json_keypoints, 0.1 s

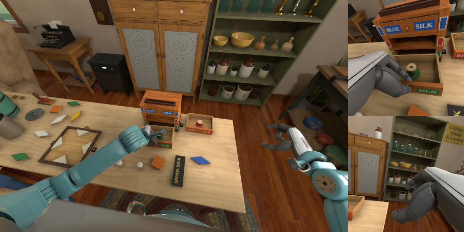R 453 -309 202, 51 43 -74, 85 -35 38, 41, tips 15 8 124, 15 85 125, 6 43 74. L 421 141 97, 8 -39 -92, -81 -56 17, 0, tips 5 -37 123, 16 -53 126, 7 -45 62. Base. Camera 122 12 651, 64 10 -76, 15 -99 0
{"right": {"points": [391.0, -360.5, 290.7, 426.6, -298.1, 189.9, 478.6, -319.7, 213.4], "thumb": [15.3, 8.3, 124.4], "index": [15.0, 85.2, 125.3], "middle": [6.1, 43.5, 74.2]}, "left": {"points": [411.1, 187.9, 206.9, 412.8, 135.5, 98.6, 429.0, 146.6, 95.3], "thumb": [5.3, -36.6, 123.2], "index": [16.4, -52.7, 125.6], "middle": [6.6, -44.9, 62.3]}, "base": [0.0, 0.0, 0.000]}

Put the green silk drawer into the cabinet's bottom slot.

{"right": {"points": [391.0, -360.6, 290.7, 426.3, -298.1, 189.8, 478.7, -319.8, 213.4], "thumb": [15.3, 8.1, 124.3], "index": [15.1, 85.7, 125.2], "middle": [6.1, 43.7, 74.7]}, "left": {"points": [422.7, 186.1, 206.6, 424.5, 132.8, 98.7, 439.4, 145.8, 94.4], "thumb": [11.5, -48.0, 120.4], "index": [19.1, -40.0, 120.2], "middle": [6.6, -44.9, 62.2]}}
